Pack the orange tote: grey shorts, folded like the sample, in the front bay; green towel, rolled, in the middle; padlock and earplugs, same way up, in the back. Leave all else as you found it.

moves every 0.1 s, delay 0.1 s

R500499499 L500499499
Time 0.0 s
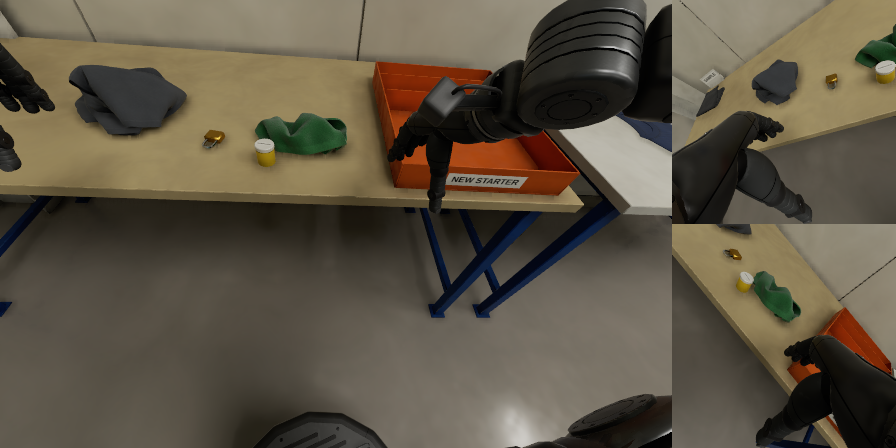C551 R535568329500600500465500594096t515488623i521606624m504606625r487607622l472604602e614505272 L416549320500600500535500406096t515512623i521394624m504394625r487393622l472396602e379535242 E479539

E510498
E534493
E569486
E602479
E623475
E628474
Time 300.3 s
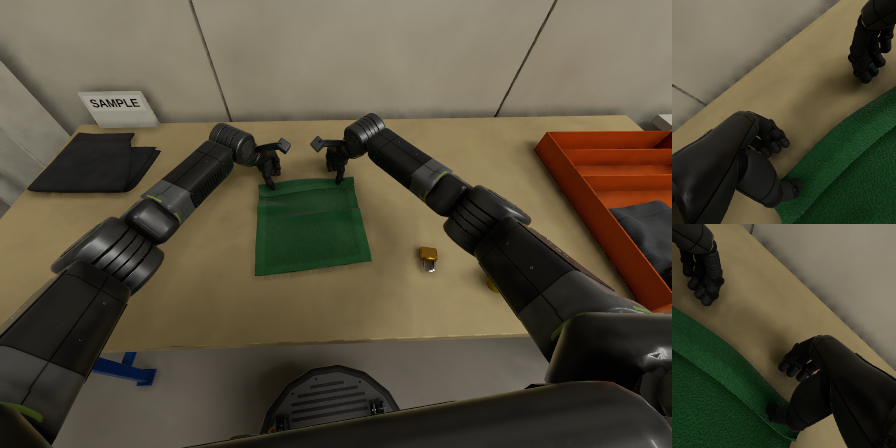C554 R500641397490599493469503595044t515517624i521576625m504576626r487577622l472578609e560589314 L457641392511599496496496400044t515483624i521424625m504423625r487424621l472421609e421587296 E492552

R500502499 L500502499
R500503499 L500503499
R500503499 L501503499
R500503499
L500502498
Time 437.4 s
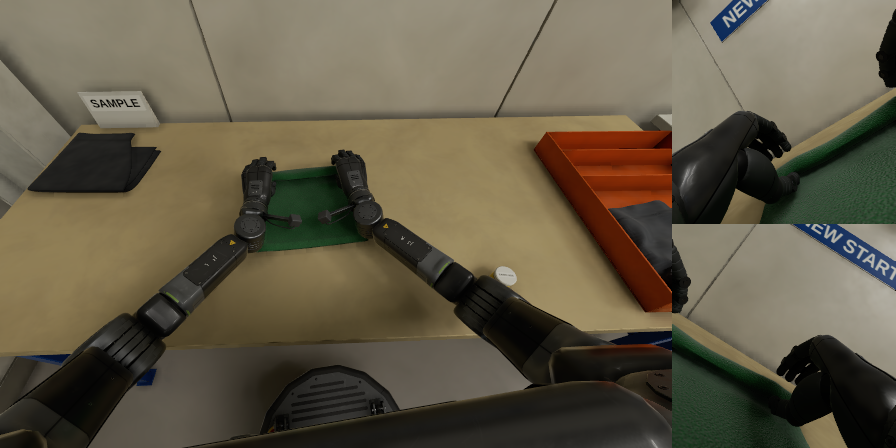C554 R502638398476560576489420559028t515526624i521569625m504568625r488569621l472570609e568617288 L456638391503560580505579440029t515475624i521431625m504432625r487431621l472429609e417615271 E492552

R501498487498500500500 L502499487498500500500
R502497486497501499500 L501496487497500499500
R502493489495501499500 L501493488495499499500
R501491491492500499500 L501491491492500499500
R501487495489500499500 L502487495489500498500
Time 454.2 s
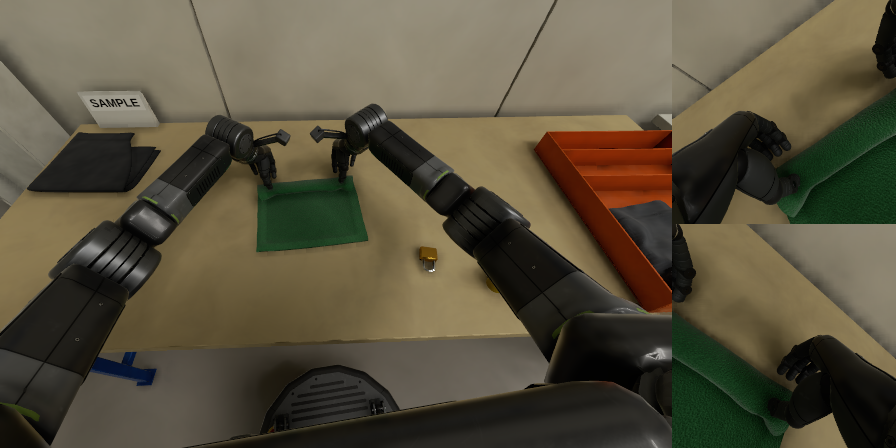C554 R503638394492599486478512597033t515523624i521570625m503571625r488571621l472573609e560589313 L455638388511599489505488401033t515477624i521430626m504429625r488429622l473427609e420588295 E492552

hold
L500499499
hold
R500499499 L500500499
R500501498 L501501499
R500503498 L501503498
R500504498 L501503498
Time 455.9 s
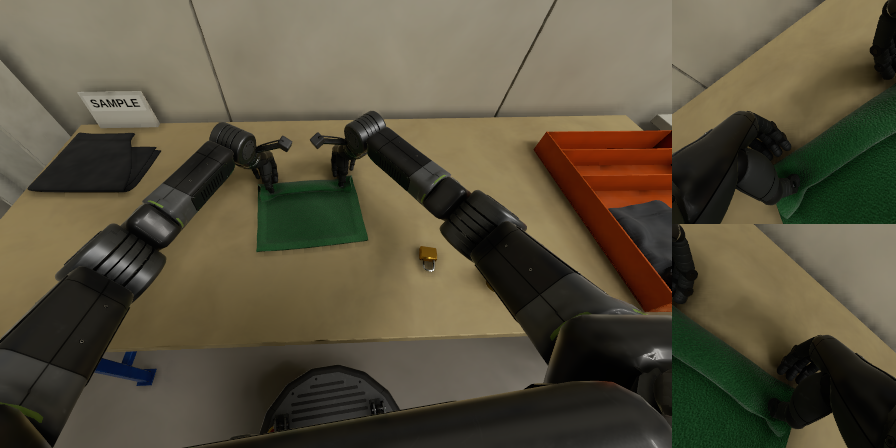C554 R503642394492599486478512597033t515522624i521570625m503571625r488571621l472573609e559591313 L456642388511599489505489401033t515477624i521430626m504429625r488429622l473427609e421589296 E492552

Lt501500500
hold
Rt501501500
L500503498500499500500
R499503499499500500500 L500504498498499499500
R499504499497500500500 L500504499497500499500
R499504499496500500500 L500504499496500499500
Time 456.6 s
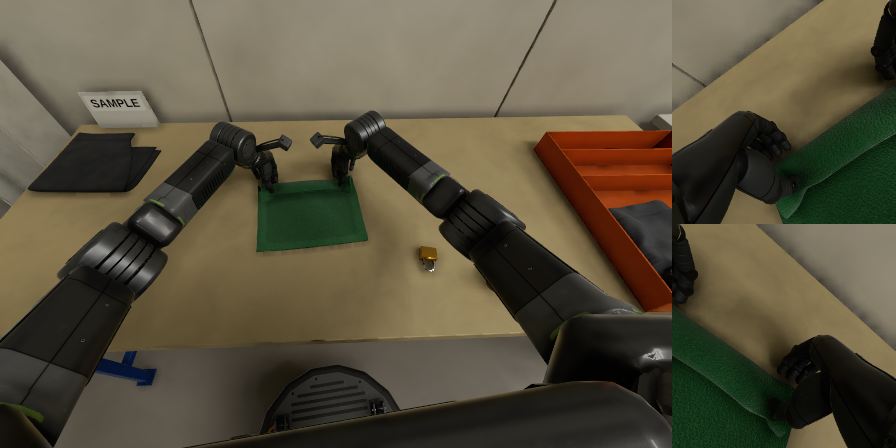C554 R503642394492598485478513597033t514523624i521570625m503571625r488571621l472573609e558591314 L456642388512598487505487401033t515477624i521430626m504429625r488429622l473427609e422589296 E492552

R500504499497500500500t502501501 L500504499497500499500
hold
hold
Rt503501500
Lt502500500
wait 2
R500503498500500500500t502504500i500498500m501497500r500498500l500497500 Lt501498500i500504499m500502500r500504500l500503500
Rt501506500i500496500m501495500r500495500l500495500 Lt500496500i500506500m500505500r500506500l500505500
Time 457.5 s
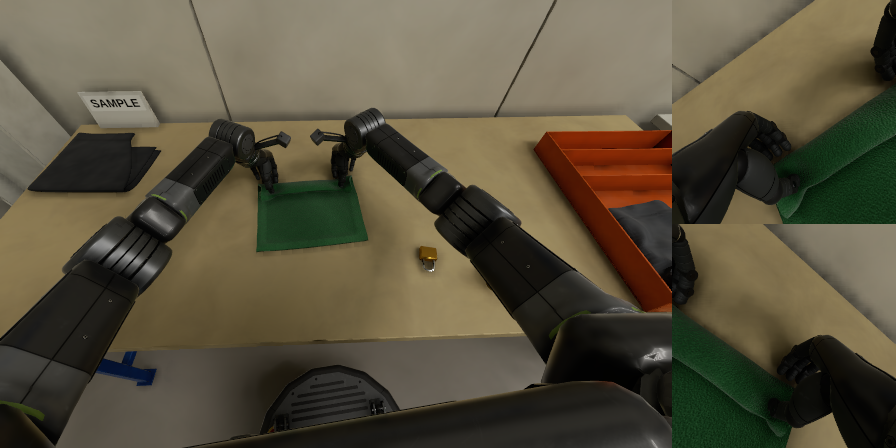C554 R503642394492598481478517596033t515523625i521570625m503571625r488571621l472573609e556589314 L456642388513598484505483402033t515477624i521430626m504429625r488429622l473427609e424588297 E492552

Ri500496500m500495500l501495500
Rt500506500i500496500m500495500r500495500l501495500 Li500504500m500505500r500506500l500505500
Rt501501499i500496500m500495500r500495500l500495500 Lt501496500i500505500m500505500r500506500l500505500
R499504499i500496500m500495500r500495500l500495500 Lt501495500i500506500r500506500
Ri500495500m500495500r500495500l500495500 L500504499m500505500r500506499l500505500
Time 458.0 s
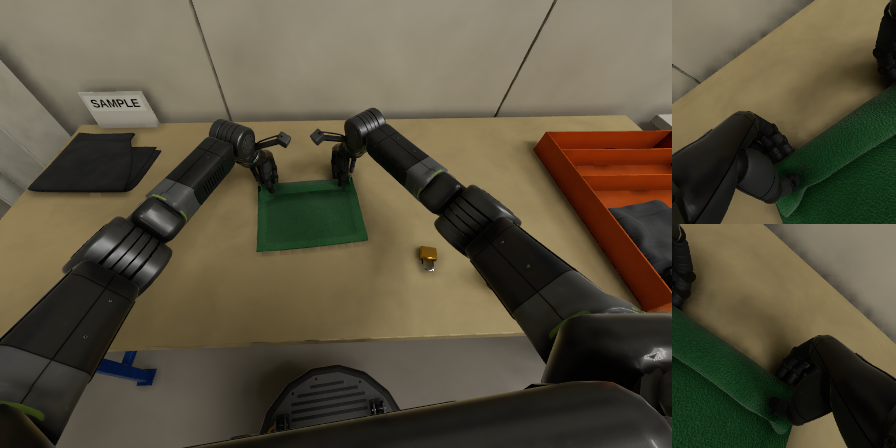C554 R503642394492598481478517596025t514524625i521565625m504564625r488565621l473566609e556589315 L456642388513598484505483402025t514476624i521436625m504436625r488438622l472434609e424588298 E492552

Rt501501500i500495500m500494500r500495500l500495500 Lt501499500i500506500m500505500r500506499l500505500
Rt501501500i500495500m500494500r500495500l500495500 Li500506500m500505500r500506500
R500504498i500495500m500494499r500495500l500495500 Li500507500m500505500l500505500
Ri500495500m500494499r500495500l500495500 Li500507499m500505500r500505500l500505500
Ri500494500m500494499r500495500l500495500 Li500508499m500505500r500506500
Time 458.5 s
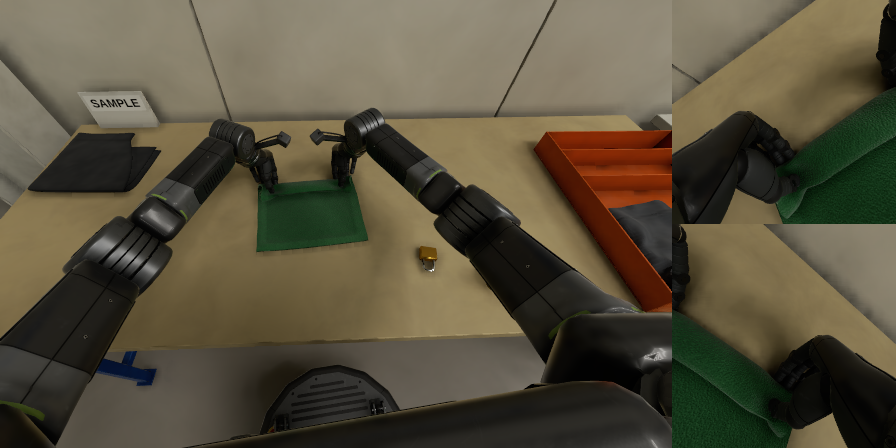C554 R503642394492598481478517596020t514522624i521559626m504557626r488557622l472558609e556589314 L456642388513598484505483402019t514477625i521444626m504442625r488446622l472440609e424587298 E492552

Ri500494500m500495500r500495500l500495500 Li500508498m500506500l500505500
Ri500494499m500495500r500495500l500495500 Lm500506500r500504500l500505500
Ri500493498m500495500r500495500l500495500 Lm500506500l500505500
Rt501507500i500496499m500499500r500496500 Lt501494500i499500500m500501500l501504500
R500504498t502516498i499494498m500498499 Lt502485497i499504498m500502498
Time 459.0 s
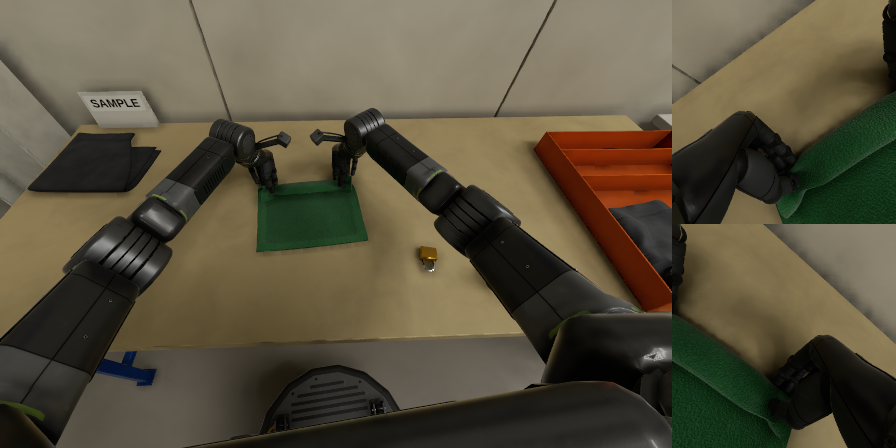C554 R503642394492598481478517596012t514523624i521551625m504549625r487550622l472550609e556589314 L456642388513598484505483402011t514477625i522452625m504450626r488453622l472448609e424588297 E492552

Rt502524494i498490496m500496497 Lt502477494i498509496m501504497
R500505498t503526493i498488495m501494497 Lt503472492i499512495m501506497l500501500
Rt503525493i499488495 Lt503476493i499510496
Ri500488495m501494498
Rt503525493i500488495 L499505499t502476493i496510496m500508497
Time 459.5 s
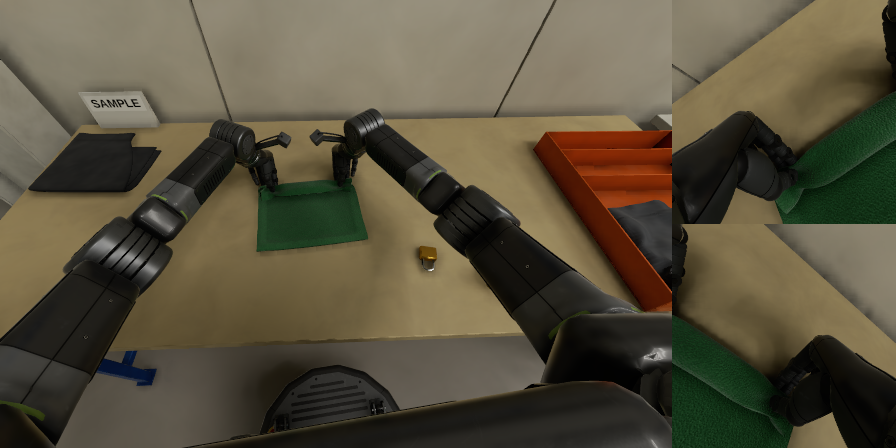C554 R503642394492598481478517596006t514527624i519548625m505548625r487547622l472549609e556589315 L456642388513598484505483402003t515470624i523454624m504451625r488453622l472451609e424588298 E492552

Rt503524492i499490495m500493497 Lt502476492
R501504500t503525492 Li499510495
Lt503476492
R501505500
L498504499
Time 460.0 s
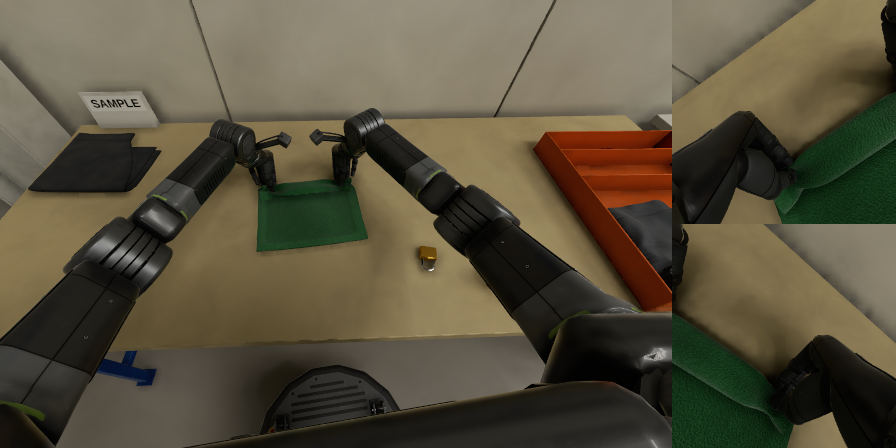C554 R503642394491598481478517596003t514529624i519546624m504547626r487547622l472549609e556589315 L456642388514598484505483402002t514470624i517453624m503452626r488453622l472451609e424588298 E492552

hold
hold
L498505499
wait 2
R501502499502500500500 L498503499501499501500
R501500498504500500500 L498500498503499501500
R502496497507500500500 L498496497506500502500
R502492496509500500500 L498493495508500502500
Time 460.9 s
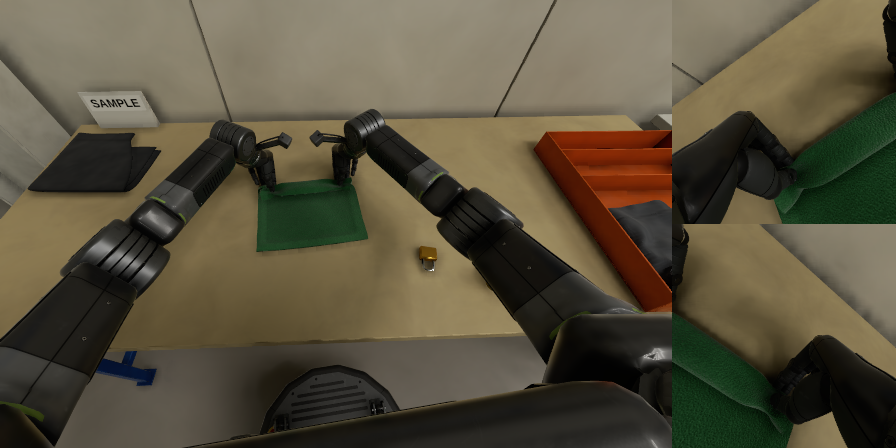C554 R503642394491598484478514596002t514530624i519546624m504548626r487547622l472549609e557590314 L456641388513598486505486401002t514469624i517453624m503451626r488453622l472451609e423588297 E492552

R502489495511500501500 L499490493511500502500
R502489493513501502500 L499489492513500502500
R502489491514501502500 L500489490514500503500
R502490489514500502500 L501490490514500502500
R502492489513499502500 L501492489513500502500
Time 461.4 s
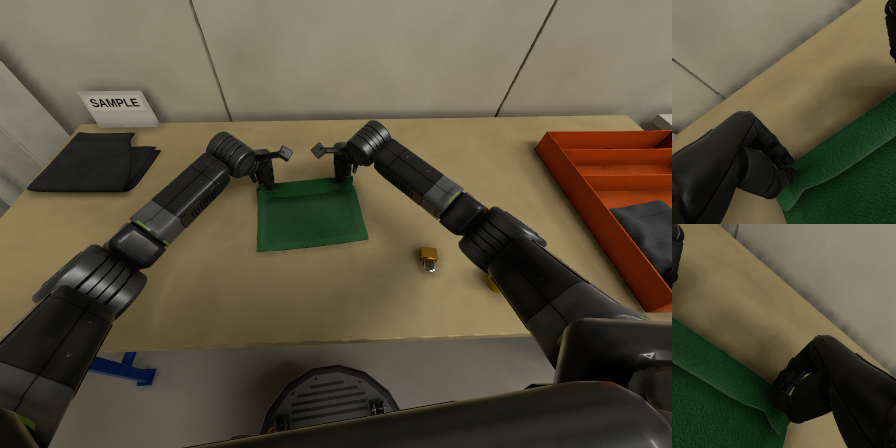C554 R503637391489599505479493597001t514531624i519547624m504548626r487547622l472549609e568596309 L456637385508599507506506400002t513468624i517452624m503451626r488453622l472451609e414594289 E492552

R502494489513500502500 L501493490513500502500
R502495490513500502500 L502495489513500502500
R501496489514500502500 L501496489514500501500
R502497489514500502500 L501497489514500501500
R501498488514500502500 L501498489514500502500
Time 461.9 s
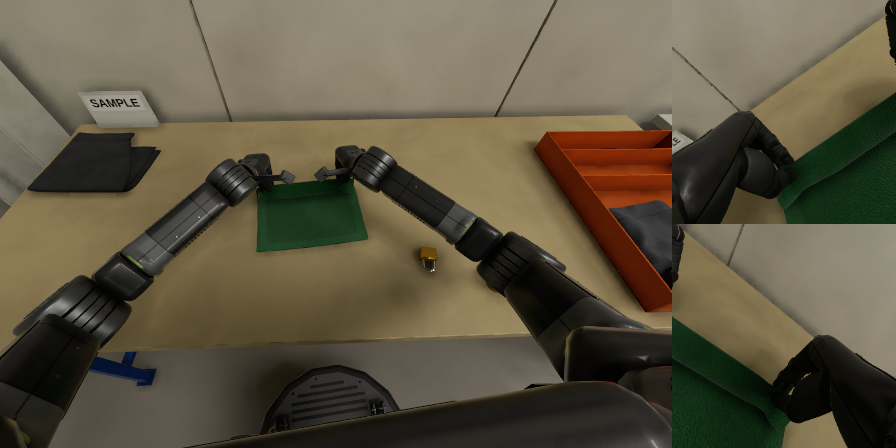C554 R504634387486595528479470593001t514532624i519547624m504548626r487547622l472549609e576603301 L456634381506595530505530405002t513468624i517452624m503451626r488453622l472451609e407601280 E492552

R502498489513500502500 L502498488513500502500e495512483
R501499488513500502500 L502499488513500502500
R502500488513500502500e507514481 L502499488513500502500
R502500488514500502500e506514480 L501500488513500502500m502508495
R502501488514500502500 L501500488514500502500
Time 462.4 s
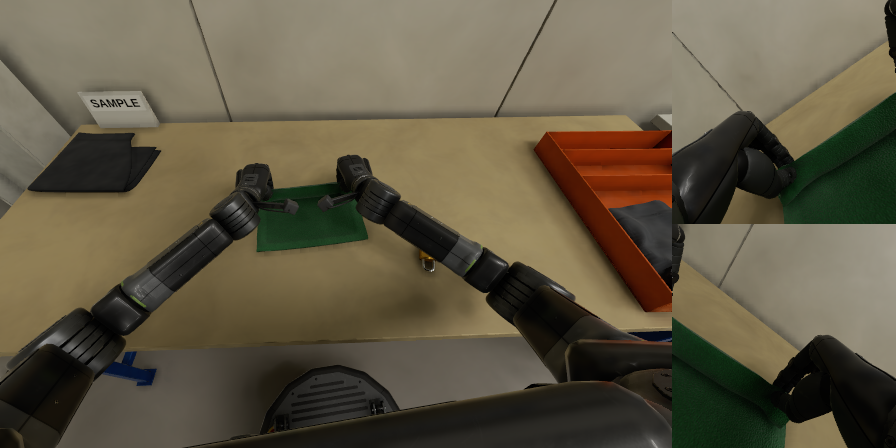C554 R505633383483585549480448583001t514532624i519548625m504548626r487547622l472549609e580611291 L457633376503586551504551414002t513468624i517452625m503451627r488453622l472451609e405608271 E492552

R501502488514500502500 L501502488514500502500
R502503488513500502500 L502504487514500502500
R502504487513500502500 L502504487513500502500
R502505487512500501500 L502506487512500502500
R502507486510500501500 L502506487510500501500
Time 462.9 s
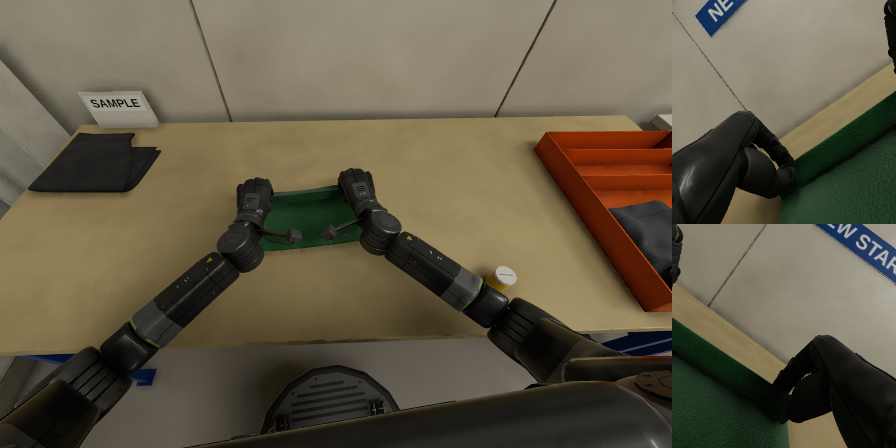C554 R505635377480571567482430569001t515532624i519548625m504548626r487547622l472549609e580619279 L458635371500572570502570428002t514467624i517451625m505450627r488453622l472451609e407617259 E492552

R502507488507500501500 L502507488507500501500
R501508490504500500500 L501507490504500501500
R501506493502500500500 L501507493
R501505495 L500505495501500500500
R500502498501500500500
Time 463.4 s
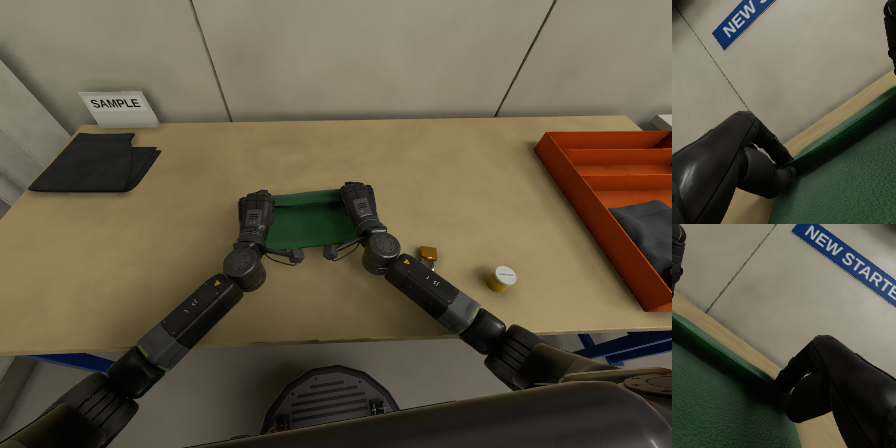C554 R506638373480565573483424562001t515533624i519548625m504548626r487547622l472549609e578625269 L458638366500565576501576435002t514467624i517451625m505450627r488453622l472451609e410622251 E492552

hold
hold
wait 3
R501500501 L500500501
hold
hold
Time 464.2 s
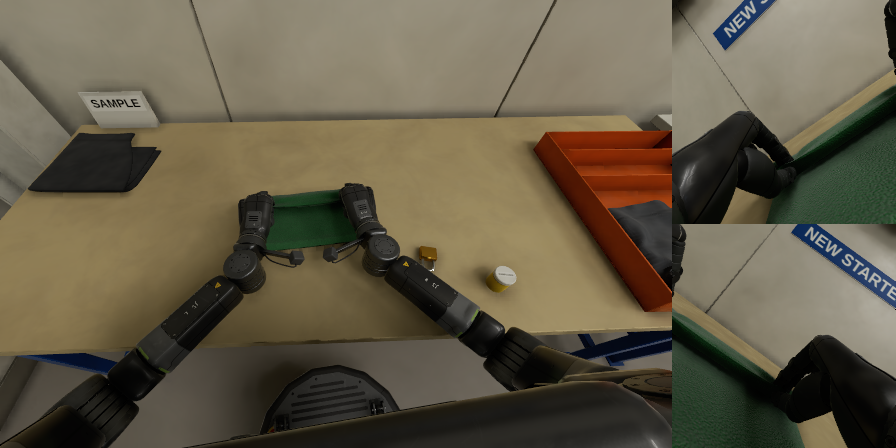C554 R506639373480564574482423562001t515533624i519548625m504548626r487547622l472549609e578625268 L458639366500565576501576435002t514467624i517451625m505450627r488453622l472451609e411622251 E492552

hold
R499496499l500501500 L502496499
R498494498t502515495i501495497m500499497r500505500l499505501 L503494499t503485495i503506497m499503497r499495500l499495501
Rt501503499i502511502m500511501r500510500l499514501 Lt502497499i503494501m498490500r499488500l498487501
Rt500495500i501517501m500517499r499522502l499517501 L501498499t501506500i503484501m499485499r499480500l500482500
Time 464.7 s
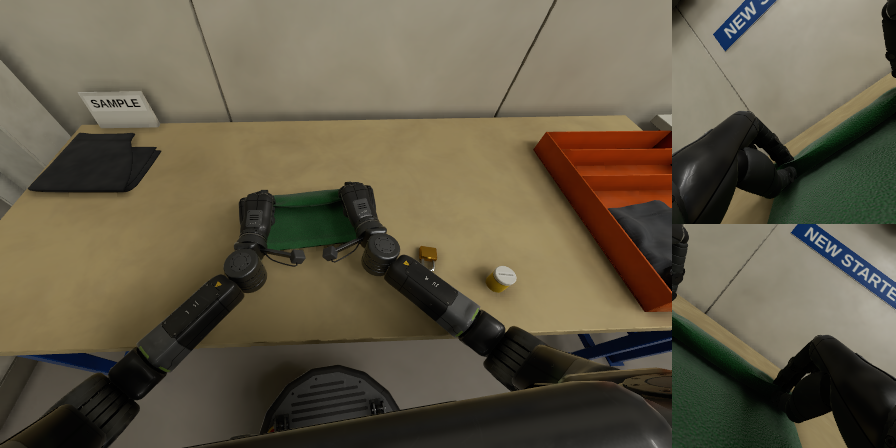C554 R506638372480564574483423562001t515533624i520549625m504550626r487549622l471551610e578625268 L459637366500565576501576435003t514467624i519450625m505449627r487451622l472449610e411622251 E492552

R501498497t500492501i500516501m500515500r500516501l501516499 L501498497t501508501i501484501m500487499r500484500l500485500
R501497493499500500500t500491501i500512499m500511499r500510499l501509499 L501498493500501500500t500509501i501485499m500490499r501490500l501492499
R502497490498500500500t500496501i500505500m500505500l501505499 L501498490t500504501i500493500l501495499e493498496
R501497489497501500500m500502500r500501499 L502497489498501500500t500501500i500498500m500498500
R501493492494501500500 L501493491494500499500
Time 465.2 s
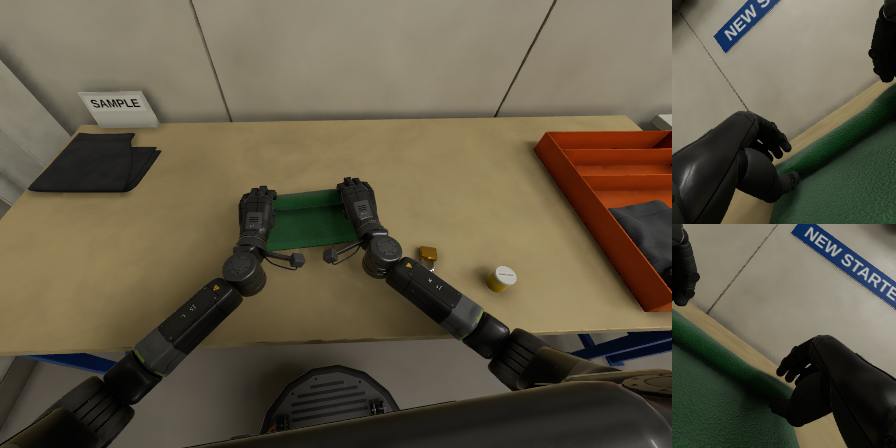C554 R506637370480566573483425563027t515526624i521568626m504568625r487567621l472570609e579625268 L459637363500565576500576435028t515475625i521432625m504432625r488433622l472431609e409622250 E492552

R500489495491500499500 L500488495491500498500
R501486499488500498500e514484525 L500486499488500498500
R500486502486500498500 L500486503486500498500
R499486505485500498500 L500486505484500498500
R499487507484499498500 L499487507484500498500
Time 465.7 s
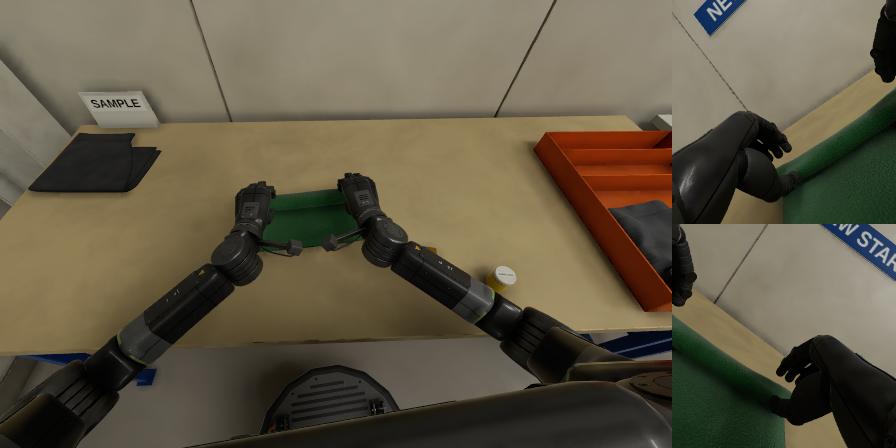C554 R506632368482578559482438576027t515526625i521568626m504568625r487568621l472570609e585620275 L460632362502578562502562422027t515474624i521432626m504433625r488433622l472430609e404617255 E492552

R499489509483499498500 L499489509484500498500
R499491510483500497500 L499491510483500498500
R498494510483500497500 L499493511483500498500
R497496510483500498500 L498496510483500497500
R498498511483500498500 L498498511483500497500
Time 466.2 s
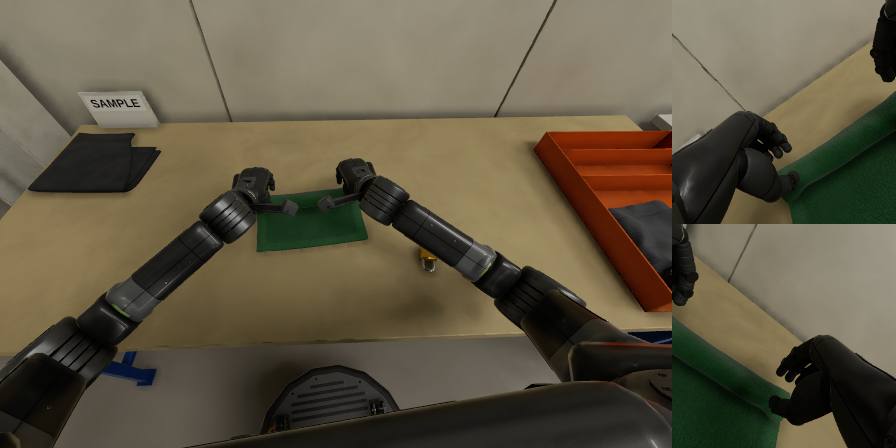C554 R506629372486593534479463591027t515526625i521568626m504568625r487568621l472570609e583611290 L459628366505593537504537407027t515474624i521432626m504433625r488432622l472430609e403609268 E492552

R498498512483500498500 L498498511483500498500e504482525
R498498512484500498500 L499498512484500498500e507481526
R499498512484500498500 L498498512484500498500
R499498511485500498500 L499498512485500497500
R499498511486500498500 L499498511486500498500
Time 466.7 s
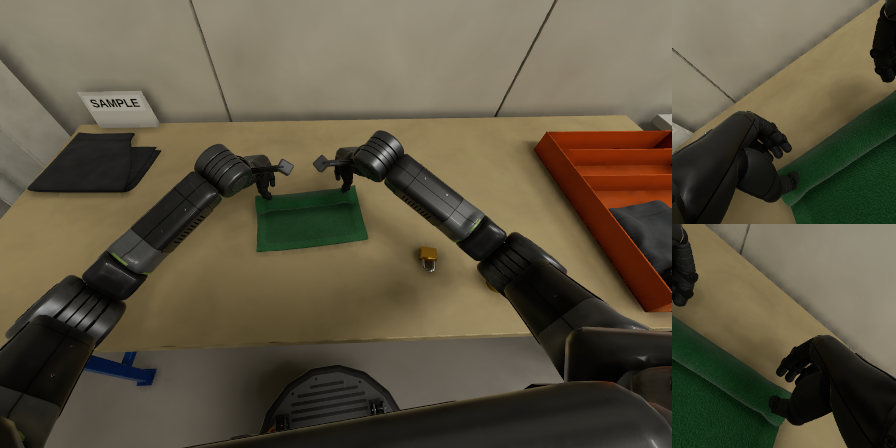C554 R505629377489599505478492597027t515526625i521568626m504568625r487568621l472570609e576603301 L458628371509599509505508400027t515474624i521432626m504433625r488432622l472430609e406600280 E492552

R498498509489500498500 L499498508489500498500
R499498506492500499500 L499498506492500499500
R500498502
R500498500
hold
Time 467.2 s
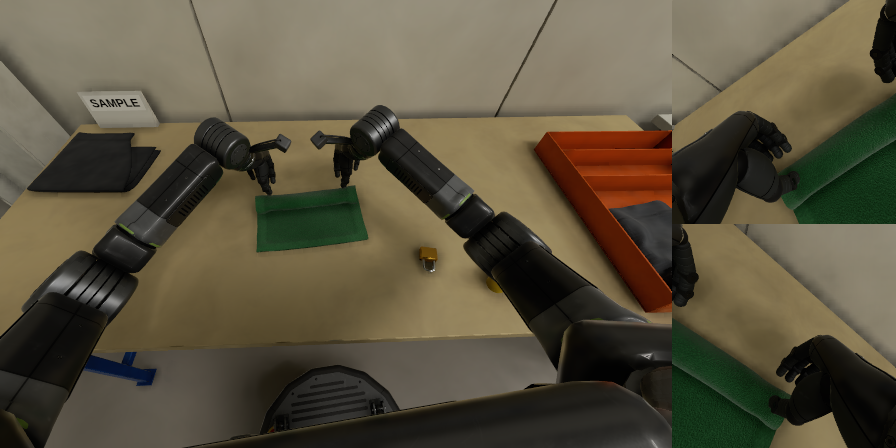C554 R505628380491599490478507597027t515526625i521568626m504568625r487568621l472570609e570598307 L458628374511599494505493400027t515474624i521432626m504433625r488432622l472430609e411595287 E492552

hold
hold
R500502500498500499500t500496500i500504500m500504500r500505500l500504500 L499501501498500499500t500504500i500496500m500496500r500495500l500496500
R500504501495500499500 L499503501495500499500
R500507503492500499500 L499506503492500499500m500496500
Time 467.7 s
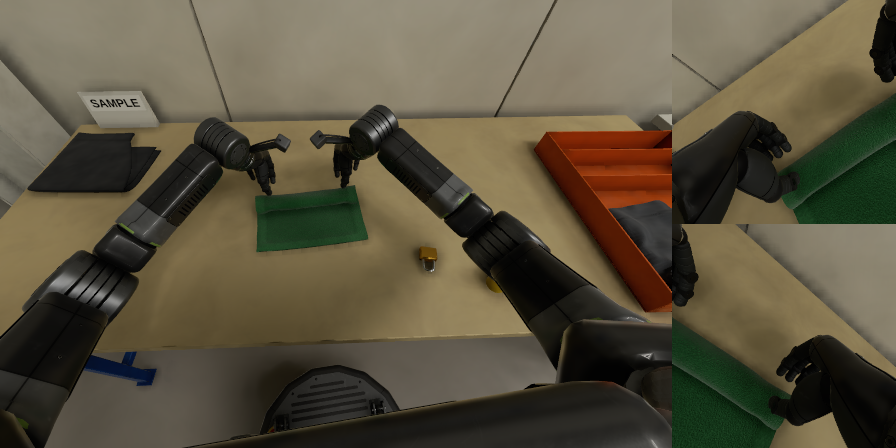C554 R504629380491599489478509597030t515525625i521570626m504570625r487570621l472572609e569597308 L458629374512599492505491400030t515475624i521431626m504431625r488430622l472428609e411595288 E492552

R500509504491500499500 L499509503491500499500t500502500
R500512504493500499500 L498512503492500499500
R500512503496500499500 L499512502
R500512501 L499512501498500500500
R500511500 L500511500
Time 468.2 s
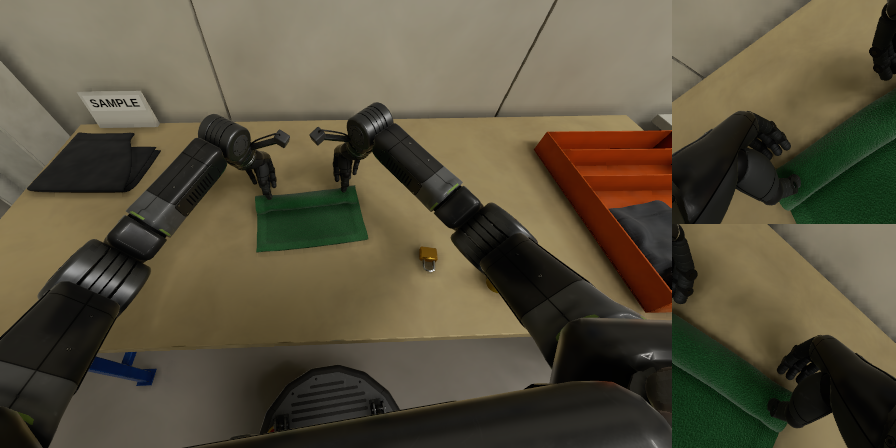C554 R505635382493597477478521595034t515522625i521572626m504572625r487573621l472574609e564595310 L457634375513597480505480402035t515478624i521428626m504428625r488428622l472426609e415593291 E492552

R500509500 L500509500
R500506500 L500507500
R500502500
hold
hold
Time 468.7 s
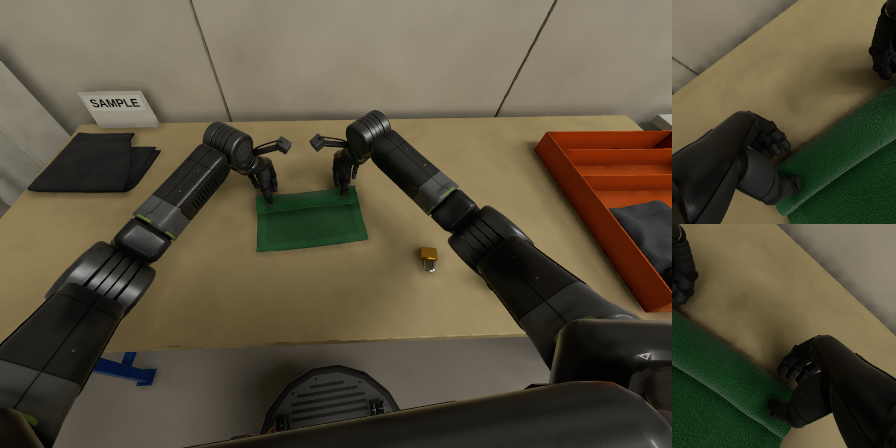C554 R504638382493597478478521595034t515522625i521572626m504572625r487573621l472574609e563596309 L457638376513597480505479402035t515478624i521428626m504428625r488428622l472426609e417594291 E492552

hold
hold
hold
L500498499
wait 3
R500499498 L500500499
R500501498 L501501498
R500503498 L501503498
R500503498 L501503498
R500503498 L501503498
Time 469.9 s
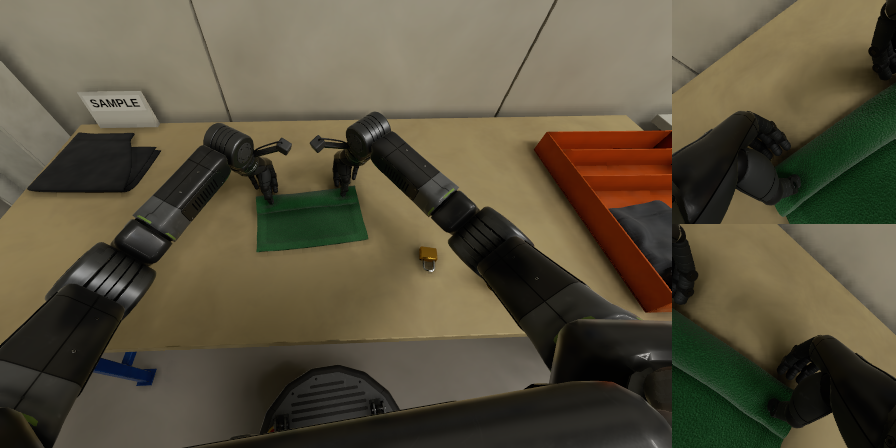C554 R504639382493597478478520595034t515522625i521572626m504572625r487573621l472574609e563597309 L458639375513597480505479402035t515478624i521428626m504428625r488428622l472426609e417594291 E492552

R500503498 L501503498
R500504498 L501504498
R500504497 L500504498
R500504497t500499500 L500503498
R500503498 L500503498
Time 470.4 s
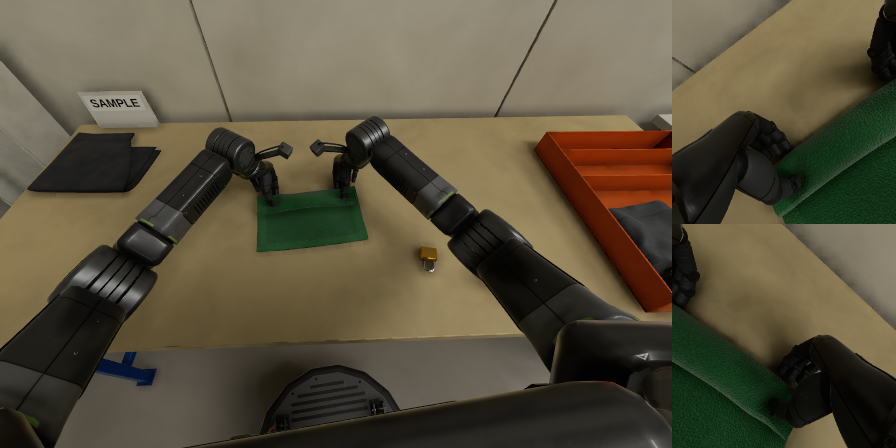C554 R504641381493597478478520595034t515523625i521572626m504572625r487573621l472574609e563598308 L458641375513597480505479402035t515478624i521428626m504428625r488428622l472426609e417595290 E492552

R500503499 L501504498
hold
R500502498 L501502498
Rt501499500
Rt501498500 Lt500502501
L500502499
hold
Rm500501500
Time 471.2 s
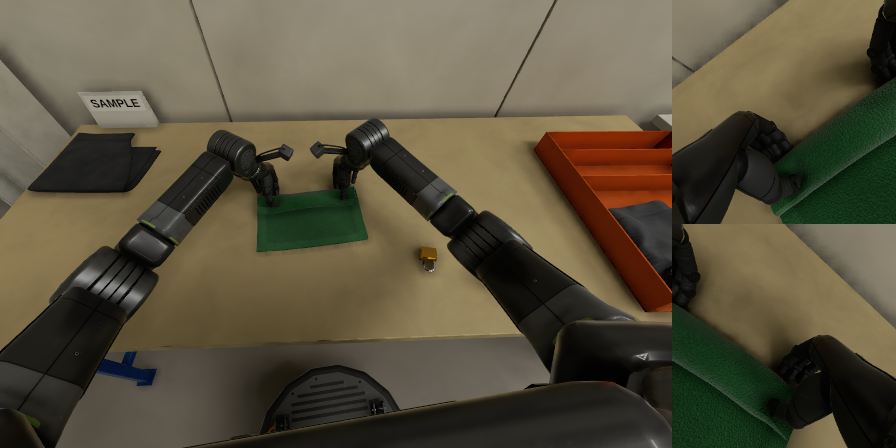C554 R504642381493597478478520596035t515522624i521572626m504571625r487573621l472574609e563598308 L458642375513597480505479402034t515478624i521428626m504429625r488428622l472426609e417596290 E492552

Rt500501500i500495499m500498500r500497500l501497500 Lt500498500i500504499m500502500r500503500l500504500
Rt500504500i500493499m500495500r500495500l501495500 Lt500495500i500506500m500504501r500505500l500506500
Lt500495500m500504500r500505500
Rt500504500i500496500m500496500r500495500l500495500 Lt500495500i500504500m500505500r500505500l500505500
Rt500504500i500496500m500495500r500495500l500495500 Lt500494500i500506500m500505500r500505500l500505500
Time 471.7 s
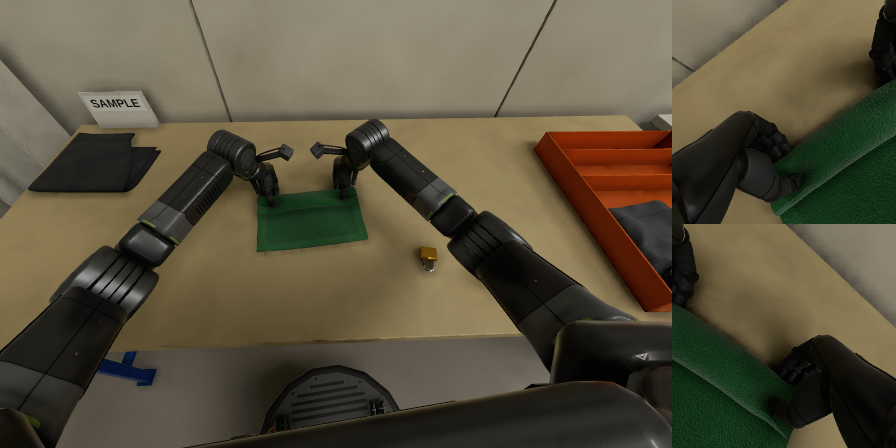C554 R504642381493597478478520595028t515523624i521565625m504567625r487568621l473569609e563598308 L458642375513597480505479402028t515476625i521434626m504433625r488432622l472431609e417596290 E492552

Rt500504500r500495500l500495500 L500502499t500494500i500506500m500505500r500505500
R499502500t500504500i500496500m500495500r500495500l500495500 L500503499t500499499i500505500m500505500r500506500l500505500
R499503499t500502500i500496500m500495500r500495500l500495500 Lt500499499i500506500m500505500r500506500l500504500
Rt500501500i500496500m500495500r500495500l500495500 Li500506500m500505500r500506500l500504500
R500503499t501501500i500495500m500495500r500495500l500495500 Li500506500m500505500r500506500l500504500
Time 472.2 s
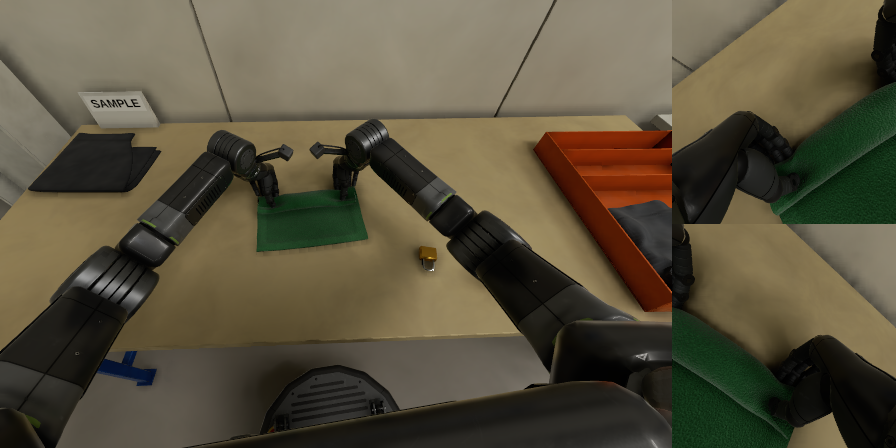C554 R504643381493597478478521595021t514524625i521560625m504560625r487561622l473562609e563598309 L458642375513597480505479402021t515476624i521441626m504440626r488441622l472438609e417596291 E492552

Ri500495500m500495500r500495500l500495500 L500503498i500507499m500506500r500506500l500504500
Ri500495500m500494500r500495500l500495500 Lt500498500i500508499m500506500r500506500l500504500
R500503498i500494500m500494500r500495500l500495500 L500503498i500508499m500506500r500506499l501505500
Ri500494500m500494500r500495500l500495500 Li500508498m500507499r500506499l501505500
Ri500493499m500493499r500494500l500494500 Li500505499m500508499r500505499l500505500
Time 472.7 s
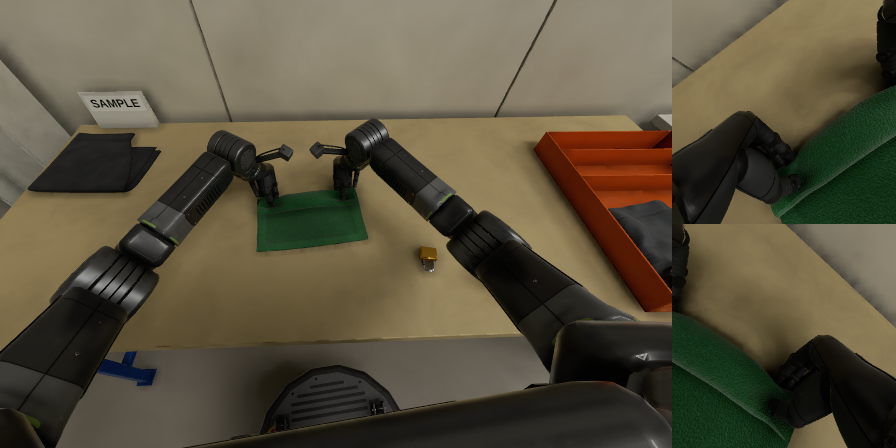C554 R504643382493597478478520595018t514522625i521555626m504554626r487553622l472554609e563598308 L458642375513597480505479402016t515478625i521448626m504446627r487449622l472445609e417596290 E492552

R500504497i500492498m500493499r500494500 Lt500490499i499505498m500504498l500505500
Rt501515498i499492497m501496498 L500504497t501480496i499509496m501505497
Rt502524495i498489496m501494497 Lt502471493i498513495m501507496
Rt503531492i498486494m501493496 L500503498t502470491i498513494m501508496
R501504498
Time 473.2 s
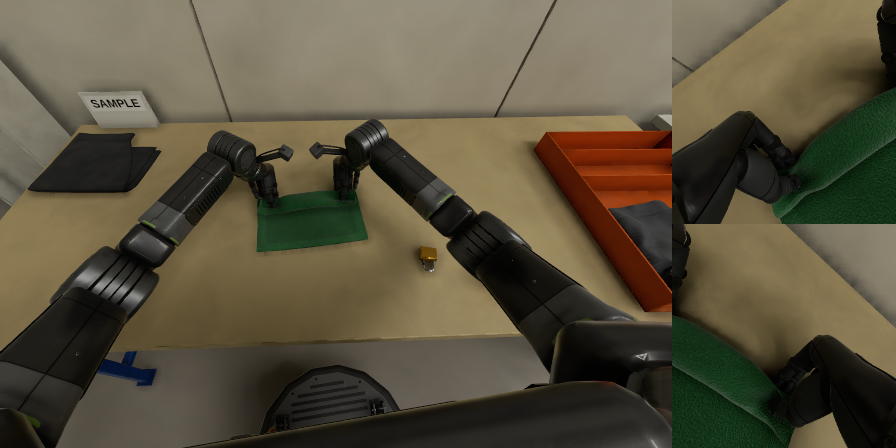C554 R504642381493597478478520595012t514523625i521551626m504550626r487547622l472549609e563598309 L458642375513597480504479402012t515477625i521452625m504449626r487452622l472451609e417596290 E492552

Ri499486494m501492496
Rt503528491 Lt502472492
Ri499486494
Lm500508496
R501504499
hold
